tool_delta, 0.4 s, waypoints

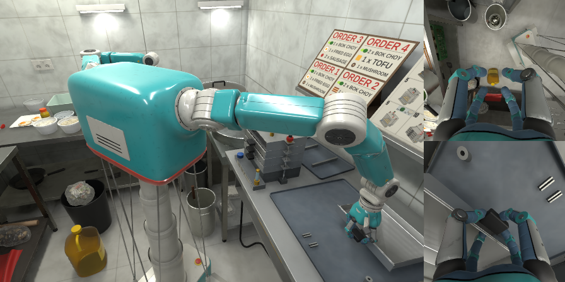R 458 670 506, -1 100 -2, -23 1 97, 37, tips 0 -27 122, 20 0 122, 0 24 122, -23 0 123. L -307 471 1215, 0 100 0, 93 0 -37, 40, tips 0 26 123, 26 0 123, 0 -27 123, -27 0 123. Base. Camera 746, -1 52 86, 100 2 0

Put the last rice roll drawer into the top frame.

R544569434499498500485t500532481i460500467m500458468r543500464 L500499500500500500501t500500500i501500500m500500500r500500500 B500500500
